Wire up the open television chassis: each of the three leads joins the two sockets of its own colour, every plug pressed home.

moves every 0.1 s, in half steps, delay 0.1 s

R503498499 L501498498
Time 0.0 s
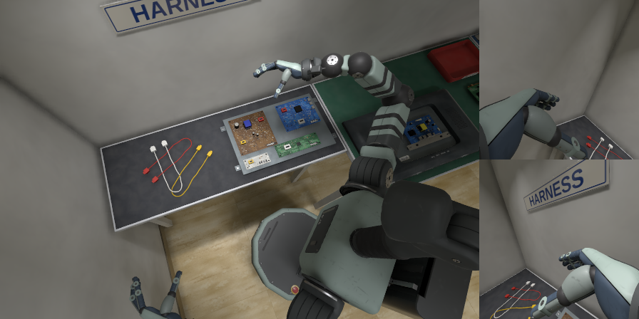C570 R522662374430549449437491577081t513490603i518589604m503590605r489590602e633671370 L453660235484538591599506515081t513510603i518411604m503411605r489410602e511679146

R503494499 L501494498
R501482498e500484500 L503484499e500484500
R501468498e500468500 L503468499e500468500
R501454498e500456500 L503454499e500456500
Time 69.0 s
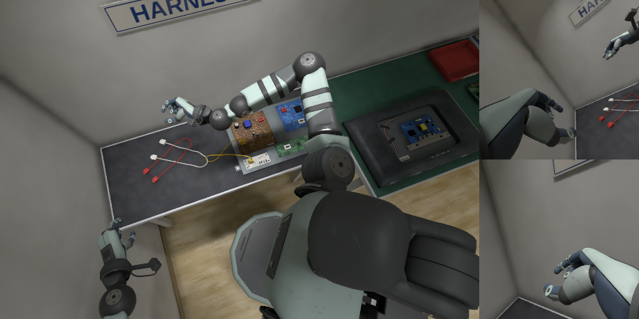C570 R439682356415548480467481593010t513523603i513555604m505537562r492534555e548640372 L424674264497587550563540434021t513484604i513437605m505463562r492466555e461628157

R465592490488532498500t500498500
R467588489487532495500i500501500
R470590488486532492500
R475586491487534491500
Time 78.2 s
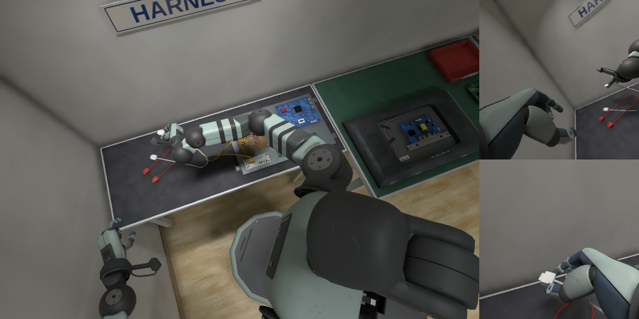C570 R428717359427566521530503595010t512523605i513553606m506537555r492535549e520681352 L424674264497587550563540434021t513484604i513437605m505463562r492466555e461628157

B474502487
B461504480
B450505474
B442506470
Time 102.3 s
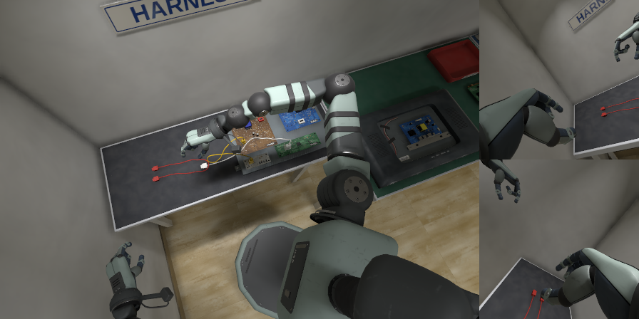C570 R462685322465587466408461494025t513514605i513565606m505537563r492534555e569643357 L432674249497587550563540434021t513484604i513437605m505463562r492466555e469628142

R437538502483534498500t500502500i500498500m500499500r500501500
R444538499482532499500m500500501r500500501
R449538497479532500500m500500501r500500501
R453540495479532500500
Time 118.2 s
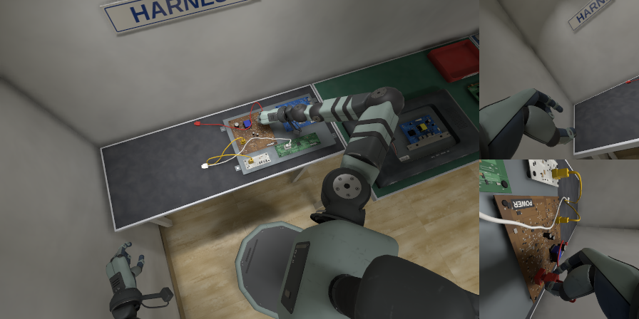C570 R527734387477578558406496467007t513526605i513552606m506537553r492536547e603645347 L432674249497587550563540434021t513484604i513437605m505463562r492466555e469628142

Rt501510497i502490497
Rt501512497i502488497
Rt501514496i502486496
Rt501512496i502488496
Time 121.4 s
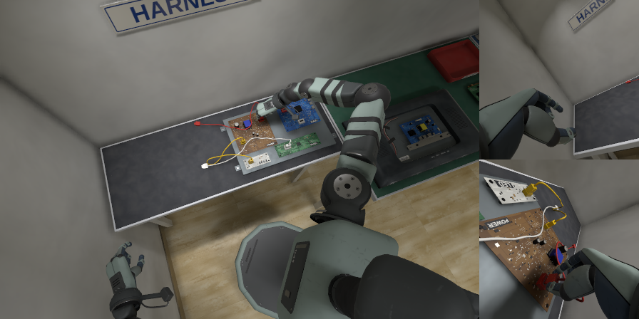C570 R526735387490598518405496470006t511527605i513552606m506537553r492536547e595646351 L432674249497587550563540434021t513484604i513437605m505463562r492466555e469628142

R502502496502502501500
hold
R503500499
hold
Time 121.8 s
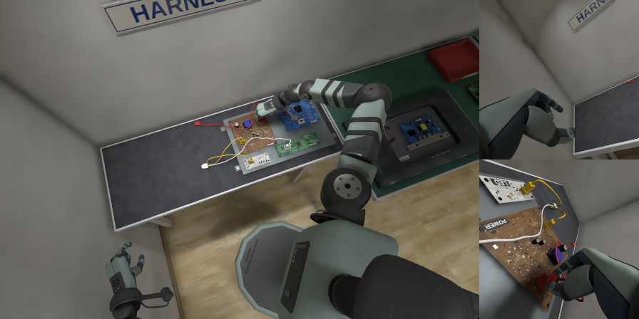C570 R526735387490598519404496474006t510527604i513552606m506537553r492536547e596646350 L432674249497587550563540434021t513484604i513437605m505463562r492466555e469628142

hold
R503502499500506500500
R505508498500518500500
R507514499498522499500
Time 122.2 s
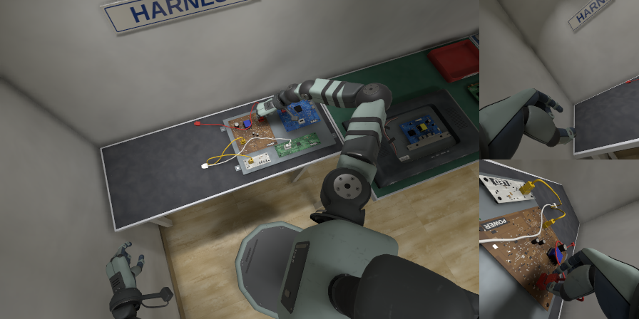C570 R526735387491598519403496475006t510527604i513552606m506537553r492536547e596646350 L432674249497587550563540434021t513484604i513437605m505463562r492466555e469628142

R506516501493510496500
R505514503489496494500
R503514504491486495500
R504516502496480498500
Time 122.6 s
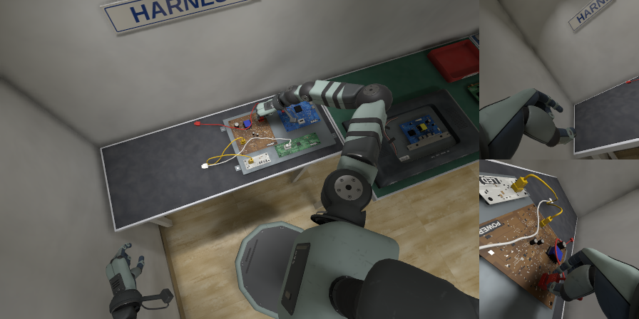C570 R527735387493598516402496482005t509527604i513552606m506537553r492536547e595646351 L432674248497587550563541434021t513484604i513437605m505463562r492466555e469628142

R504516497502482501500
R504516493510490503500
R504514493514504503500
R506514494514516503500
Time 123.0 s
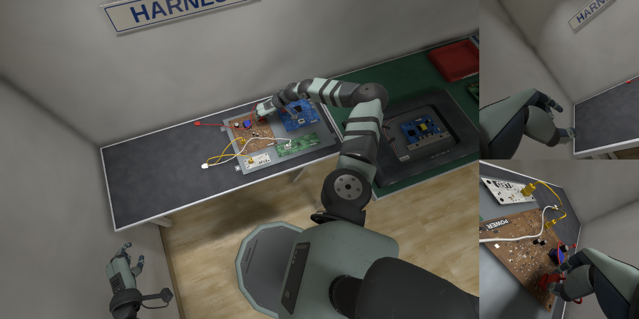C570 R526736387490598517404495472005t509527604i513552606m506537553r492536547e594646351 L432674249497587550563540434021t513484604i513437605m505463562r492466555e469628142

R506514497508522502500
R507514499500518500500
R507514504493506496500
R506514506489494494500
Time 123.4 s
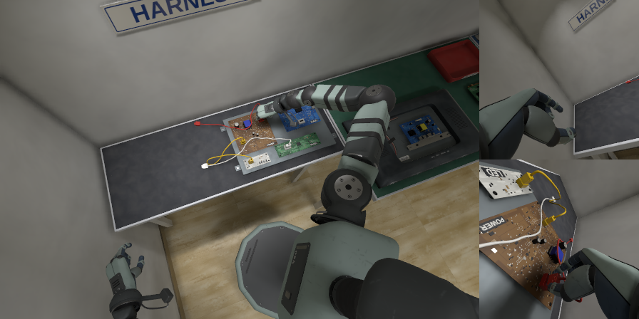C570 R526736386490597524402495483005t508527604i513552606m506537553r492536547e598646349 L432674248497587550563541434021t513484604i513437605m505463562r492466555e469628142

R505514503493490496500
R505514503496490498500
hold
hold
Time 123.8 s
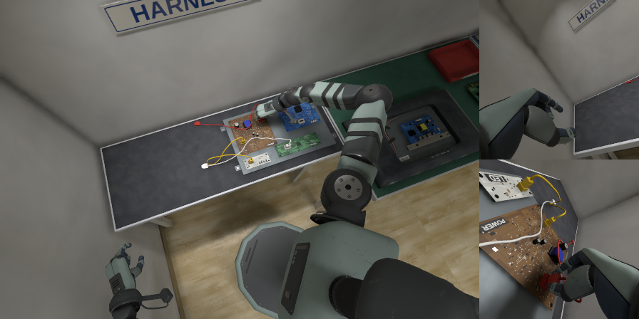C570 R526736387491598520402495479005t508527604i513552606m506537553r492536547e596646350 L432674248497587550563540434021t513484604i513437605m505463562r492466555e469628142

Rt507527489i505471486m500501499
R505516503496502498500t508532485i507465481
R504518505492504498500t508533484i507465480
R506518506489506499500
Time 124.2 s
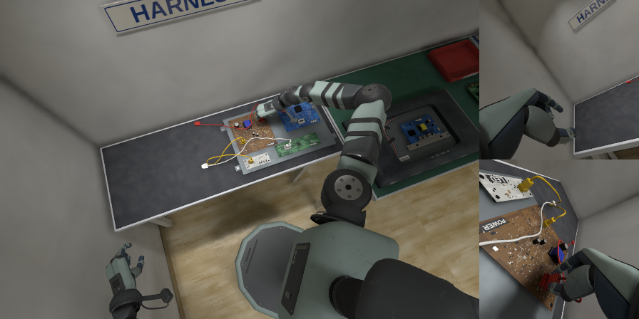C570 R526736387491598518402495479005t508528604i513552606m506538552r492536547e596646351 L432674248497587550563541434021t513484604i513437605m505463562r492466555e469628142

R507518504491508500500
R506518501500506500500
R507518499508502502500
R508518498512500502500
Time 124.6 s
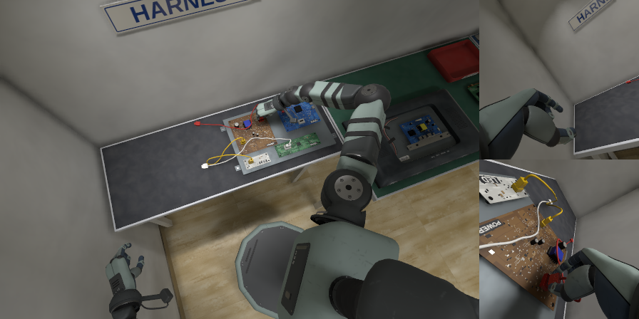C570 R526737387490598516402493483005t507528604i513551606m506538552r492536547e595646351 L432674248497587550563541434021t513484604i513437605m505463562r492466555e469628142

R508520498514500503500
R508518498511500501500
R509518500
R507518504496500498500
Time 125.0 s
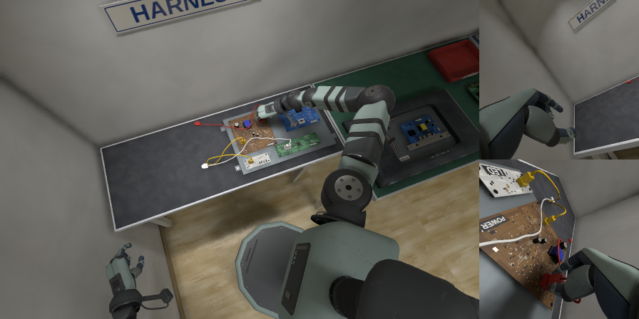C570 R526737387487596524402492482005t506528604i513551606m506538552r492536547e598646350 L432674248497587550563541434021t513484604i513437605m505463562r492466555e469628142

R507518504491500495500
R506518506489500494500
R506518506491500495500
hold
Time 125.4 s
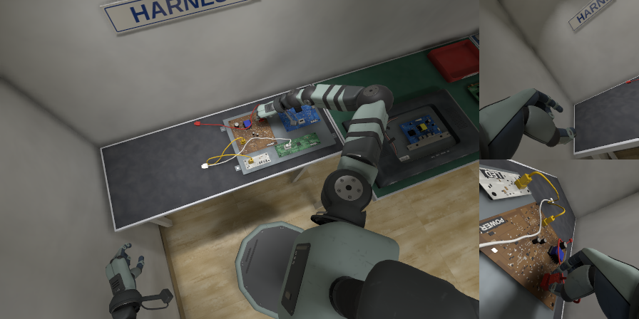C570 R526737387489597520402492482005t506528604i513551606m506538552r492536547e597646350 L432674248497587550563541434021t513484604i513437605m505463562r492466555e469628142

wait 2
R506514501t509530487i506468483
R506508501t509528488i506469484
R505506503496508498500t509527489i506470485
R505504503493518496500
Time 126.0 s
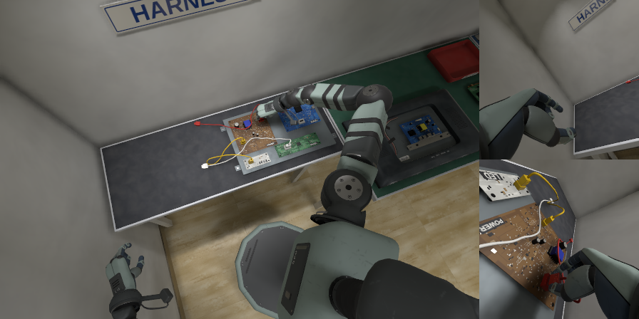C570 R526737387489598519402493482005t506528604i513551606m506538552r492536547e596646350 L432674248497587550563540434021t513484604i513437605m505463562r492466555e469628142

R506504501491522495500t508526489i505471486
R504502500493524496500
R504502500495518497500i505472487
Rt509526490
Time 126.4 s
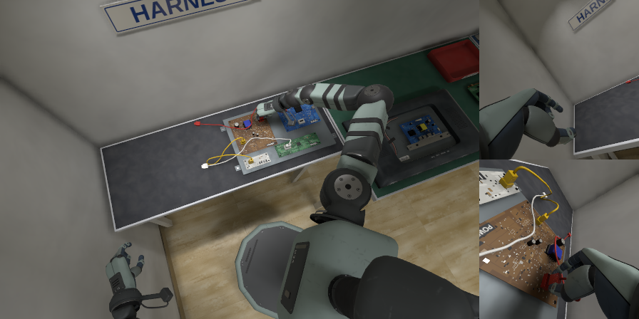C570 R526737387493599515400494494005t506527604i513551606m506538552r492536547e598646350 L432674249497587550563540434021t513484604i513437605m505463562r492466555e469628142

hold
Rt509525490
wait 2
R505504498501502498500
R504504497501506498500
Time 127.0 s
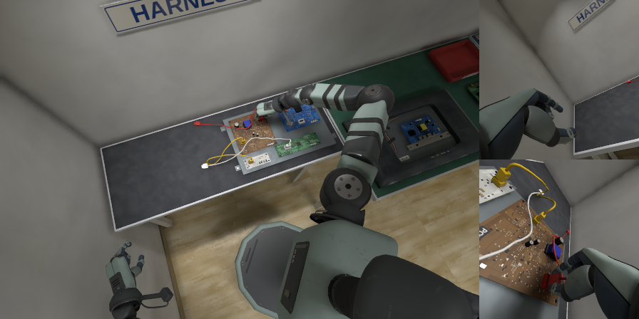C570 R526737387495599514400494500005t506528604i514551606m506538552r492536547e598646350 L432674249497587550563540434021t513484604i513437605m505463562r492466555e469628142

R504502497500508500500
R504502497500506500500
hold
hold
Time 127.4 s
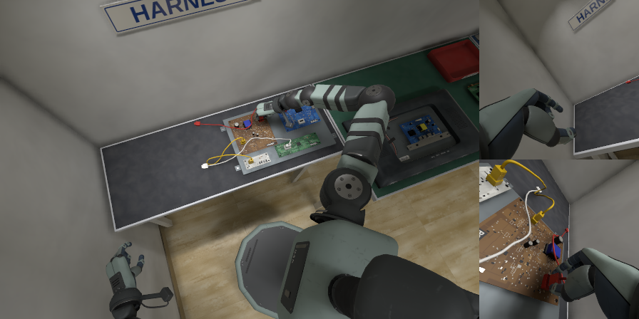C570 R526737387495599515400494504005t505528604i514551606m506538552r492536547e598646349 L432674249497587550563540434021t513484604i513437605m505463562r492466555e469628142

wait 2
R505504498501506498500t511530486i506467482
R505510498500518500500t511532485i506466481
R507514499498522499500
R508516502493512496500
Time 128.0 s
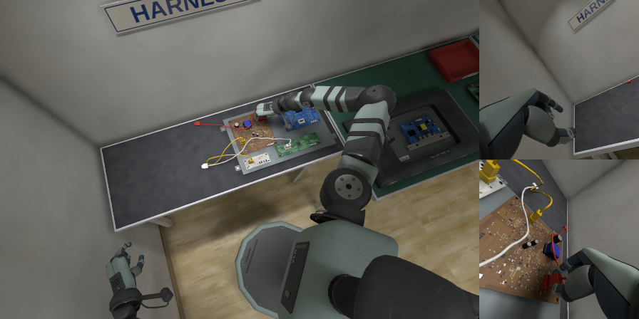C570 R526737387496599515401494512004t503528603i514550606m506538552r492536547e599646349 L432674249497587550563540434021t513484604i513437605m505463562r492466555e469628142

R508518502489496494500
R508518502491484495500
R508520502495480497500
R507520499503482499500
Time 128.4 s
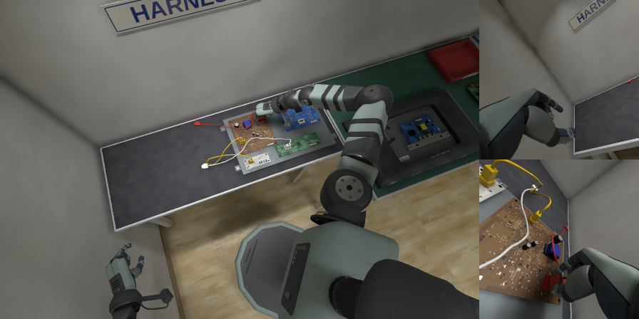C570 R526737386497599510400496508003t502529603i514550606m506538552r492536547e597646350 L432674248497587550563541434021t513484604i513437605m505463562r492466555e469628142

R508522498509492500500
R507520495514506503500
R509520496512516502500
R508520498506520501500
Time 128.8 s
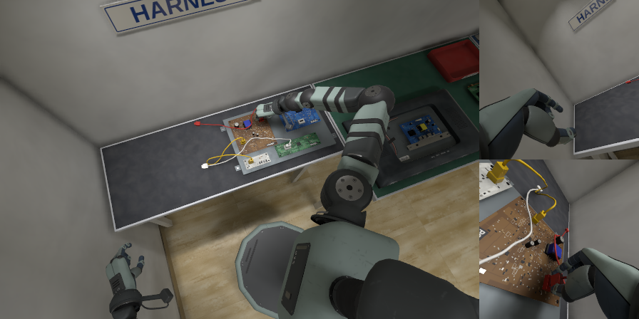C570 R526737386494598518400493506003t502529603i514550606m506538552r492536547e598646350 L432674248497587550563541434021t513484604i513437605m505463562r492466555e469628142

R509520500498516499500
R510518503493504496500
R511518504489494494500
R510520503493490496500
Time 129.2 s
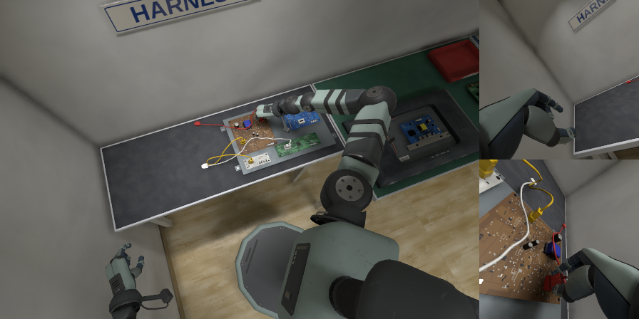C570 R526738386495598518401493513002t500529602i514549606m506538552r492536547e599646349 L432674248497587550563541434021t513484604i513437605m505463562r492466555e469628142

R510520503497490496500
R511520501497494496500
hold
hold
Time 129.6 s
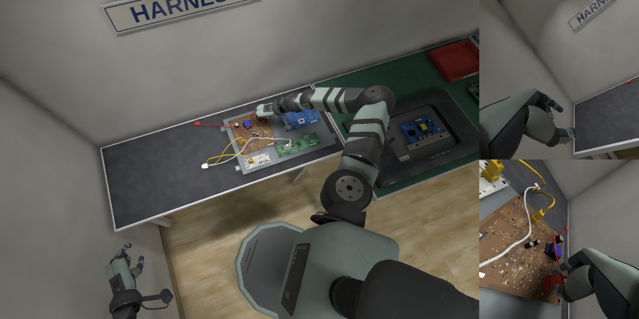C570 R526738386495599516401493508003t501529602i514550606m506538552r492536547e598646350 L432674248497587550563541434021t513484604i513437605m505463562r492466555e469628142

R505506498496500498500t514529488i505469483
R503494499496500500500t514525491i505473487
R501490498t514522493i504476489
R502488496t513520494i503478491
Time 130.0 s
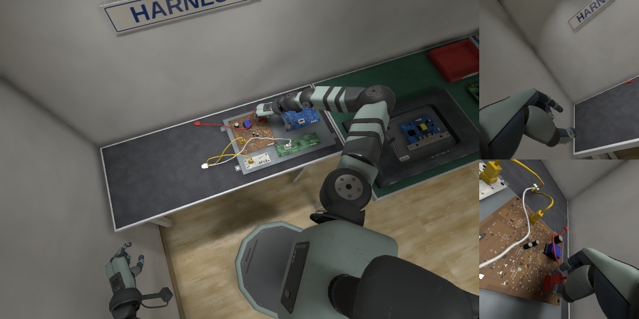C570 R526737386495599515401494508003t501528603i514550606m506538552r492536547e598646349 L432674249497587550563540434021t513484604i513437605m505463562r492466555e469628142

R502482496t512515497i503484495
R502474496t510513498i502487496
R502466496t510511498i501488496
R500462500i499489496m500499501r500500501
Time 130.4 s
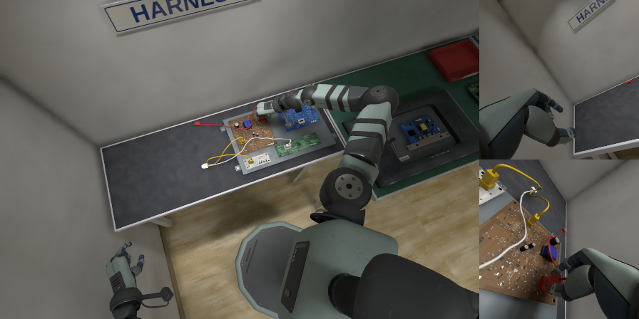C570 R526733386495599514401494508007t506525605i515550607m506538552r492536547e600646348 L432673249497587550563540434021t513484604i513437605m505463562r492466555e469628142

R500462500m500499502
R501466498
R501478498t503512497r500499501
R501490498i502488497m500500501
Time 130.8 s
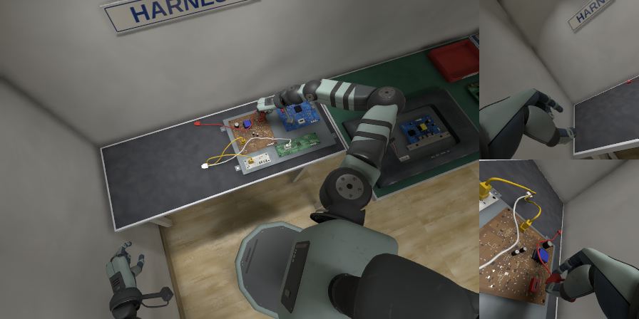C570 R526726386495599514401494508007t511524605i513551607m506537554r492536548e603644346 L432674249497587550563540434021t513484604i513437605m505463562r492466555e469628142

hold
Rr500500501
Rm500500501
hold
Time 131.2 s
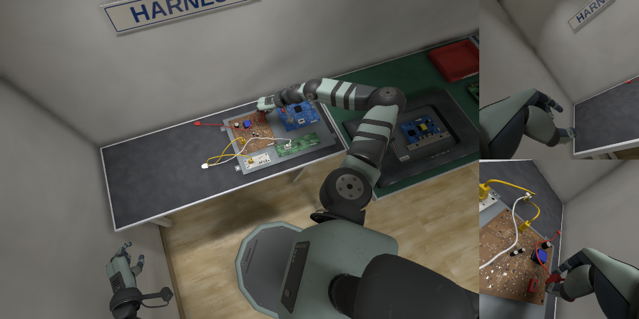C570 R526726386495599514401494508007t511525605i513551607m506537555r492535549e604644346 L432674249497587550563540434021t513484604i513437605m505463562r492466555e469628142

R499494497
R494468499500502500500
R483436502499504502500
R474412502498506504500
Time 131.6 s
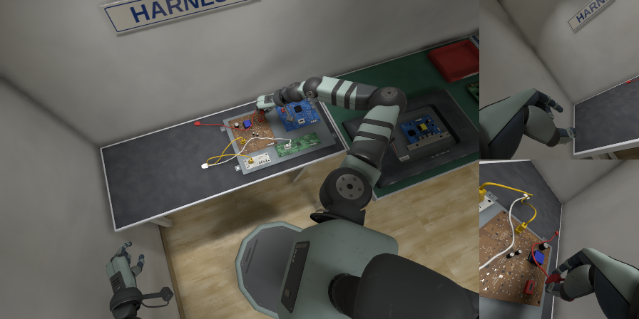C570 R525722387495599514401494509007t511525605i513551607m506537555r492535549e604644346 L432674249497587550563540434021t513484604i513437605m505463562r492466555e469628142

R466402500498508504500
R457402495498512504500
R448408487496514507500
R437422477495516509500
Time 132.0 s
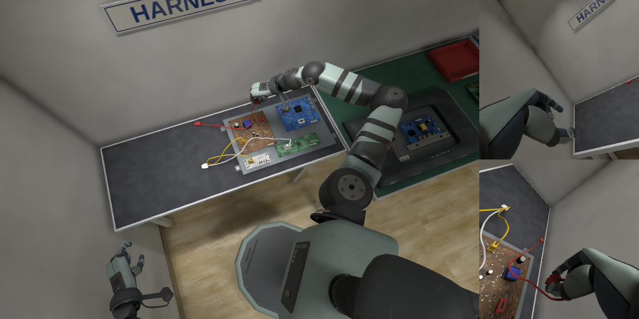C570 R516702387493599513402491516007t511525605i513551607m506537555r492535549e604643346 L432674249497587550563540434021t513484604i513437605m505463562r492466555e469628142

R427436467492518511500
R417460455488518514500
R415480447486520517500
R412494443485522519500
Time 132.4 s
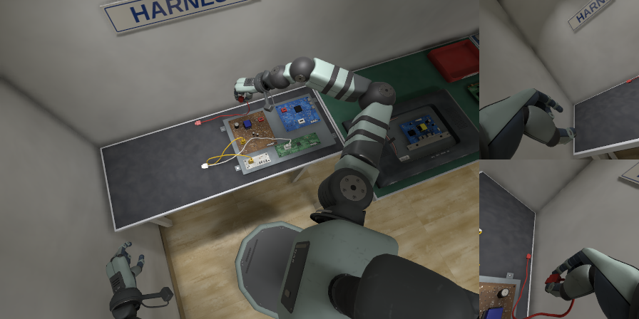C570 R500691379486599507406484530007t511525605i513551607m506537555r492535549e597644350 L432674249497587550563540434021t513484604i513437605m505463562r492466555e469628142

R414498444483522518500t503513497
R413498446481522519500t502512497
R414498449478522520500t503513497i502487496
R419498456475522521500
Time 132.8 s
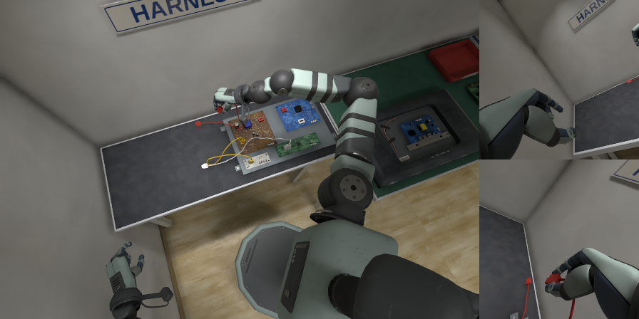C570 R481691368473596498415477547007t511525605i513551607m506537555r492535549e587644354 L432674249497587550563540434021t513484604i513437605m505463562r492466555e469628142

R424498461473522520500t502514497i502486496m500500499
R428498465474522518500t502516496i502485495r500500499
R432500470474522518500t502512497i501489496
R436500475473522517500t502512497i501488496e443514503
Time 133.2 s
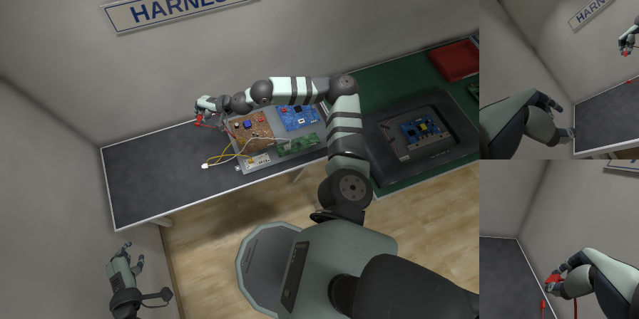C570 R464690360459590486427477564007t511525606i513551607m506537555r492535549e574644357 L432674249497587550563540434021t513484604i513437605m505463562r492466555e469628142

R439502478474522515500t503513497
R444516481474522515500m500500501r500500501
R448532483474522515500
R451558485473522512500t502513497
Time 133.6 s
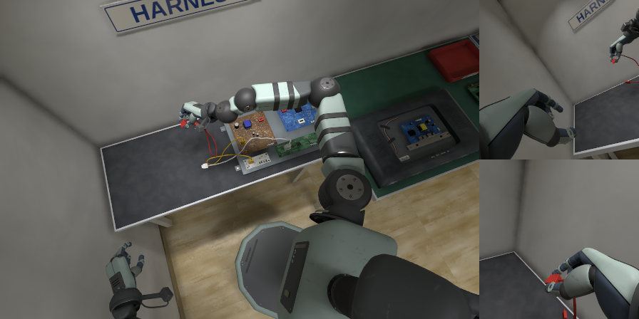C570 R452692356448582478439482578008t511524606i513551607m506537555r492535548e562647357 L432674249497587550563540434021t513484604i513437605m505463562r492466555e469628142

R454580489473522512500
R462594491476520510500
R469600494482516508500
R477602497485514508500e459558480
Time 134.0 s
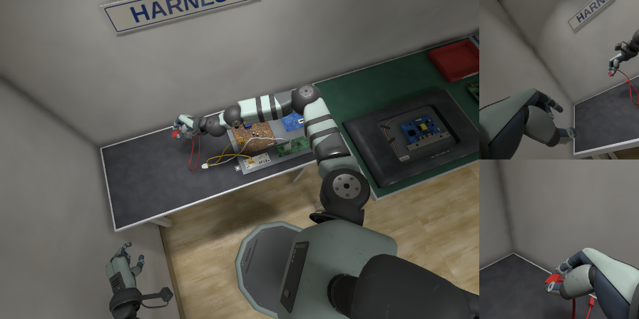C570 R442707353437572472454494588008t511524606i513551607m506537555r492535549e552654356 L432674249497587550563540434021t513484604i513437605m505463562r492466555e469628142

R481604497485512506500
R485600499488510505500t502515496i502486496m500500499
R487594500490510506500t502513497i502488497
R491580500493508505500
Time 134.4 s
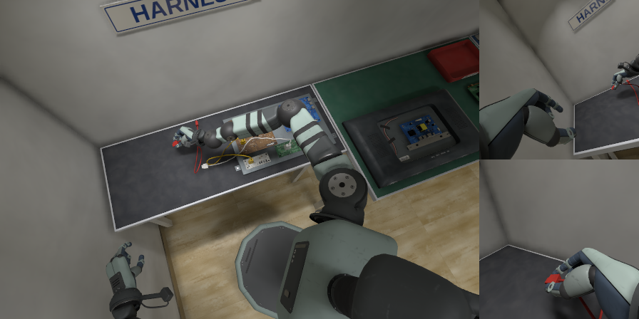C570 R437731353431566470462503593008t511524606i513551607m506537555r492535549e543666351 L432674249497587550563540434021t513484604i513437605m505463562r492466555e469628142

R494562499495506502500
R498532499m500500501
hold
R503498499
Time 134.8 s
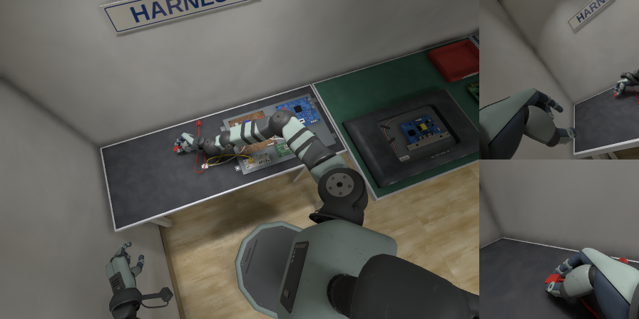C570 R435742353429564470466506594007t511525606i513551607m506537555r492535549e538673346 L432674249497587550563540434021t513484604i513437605m505463562r492466555e469628142

hold
hold
hold
hold
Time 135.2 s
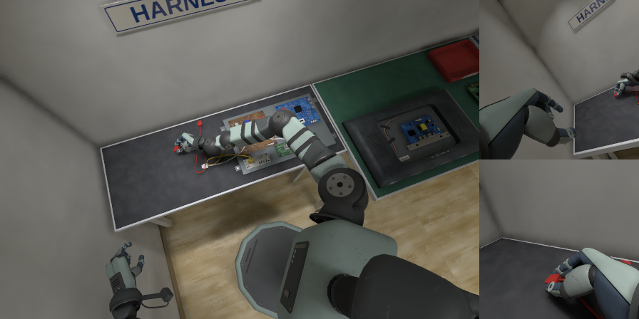C570 R435742353429564470466506594007t511525606i513551607m506537555r492535549e538673346 L432674249497587550563540434021t513484604i513437605m505463562r492466555e469628142

hold
hold
hold
R502500501t502512497
R502506501i502489497r500500501
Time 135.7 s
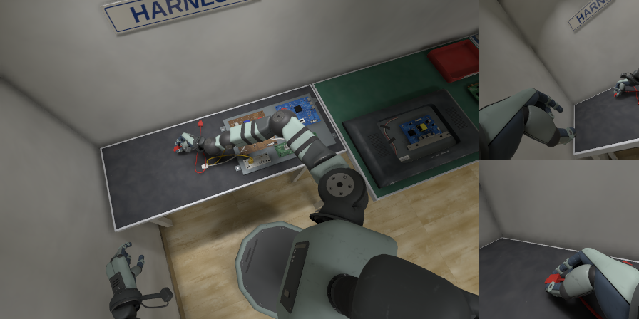C570 R435742353429564470466506594007t511525606i513551607m506537555r492535549e538673346 L432674249497587550563540434021t513484604i513437605m505463562r492466555e469628142

R501510498t502511498m500500501
R502510496
R502508496i501489497m500499501
R501508498
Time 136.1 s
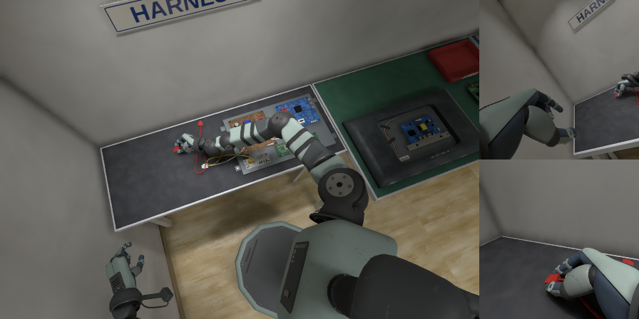C570 R435745353429564470466506594008t511524606i514551607m506537556r492535550e537674345 L432674249497587550563540434021t513484604i513437605m505463562r492466555e469628142

R501508498
R503508499
R503498499
hold
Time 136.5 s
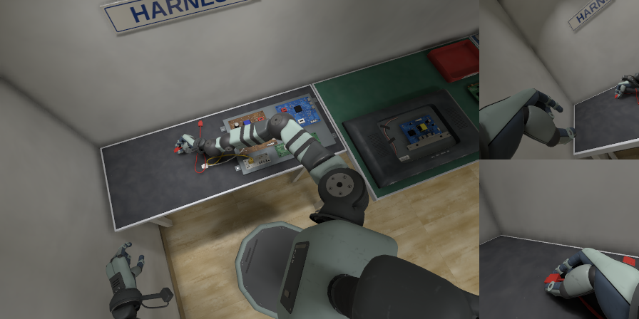C570 R435746353429564470466506594007t512524606i513551607m506537556r492535550e537675345 L432674249497587550563540434021t513484604i513437605m505463562r492466555e469628142

hold
hold
hold
hold
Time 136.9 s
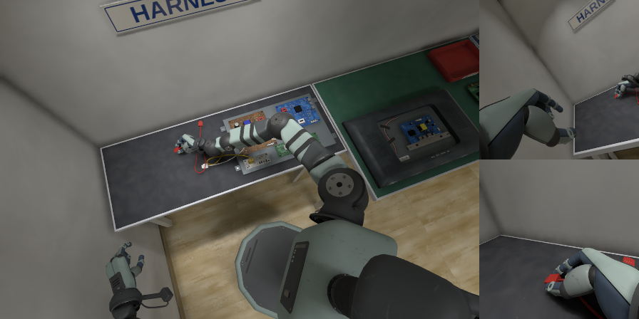C570 R435746353429564470466506594007t512524606i513551607m506536556r492535550e537675345 L432674249497587550563540434021t513484604i513437605m505463562r492466555e469628142

Rt501512497m499500501r500499501
Rt501508498i501493498m499500502r500499502
Rt501500499i500502499m500500504r500499504
Rt501494498i499509498m500500504r500499504
Rt501493498i499509498m500500505r500499504
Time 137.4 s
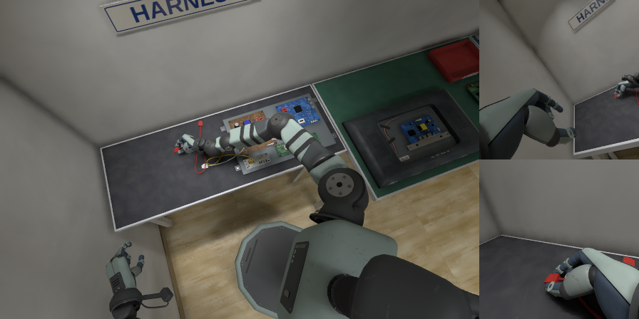C570 R435746353429564470466506594009t512524606i513553607m505536558r492534553e537675345 L432674249497587550563540434021t513484604i513437605m505463562r492466555e469628142

Rt500493498i499509498m500500502
Rt500496500i500504500m500500502r500500501
Rt500499500
R503496499
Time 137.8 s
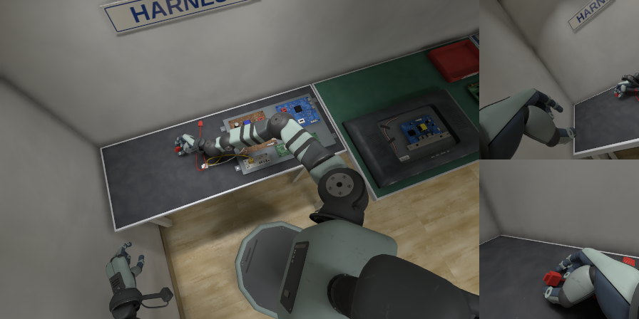C570 R435746353429564470466506594019t512517604i512562605m505536562r492533555e537675345 L432674249497587550563540434021t513484604i513437605m505463562r492466555e469628142

R504492500
R508486502
R510482503
R511482501
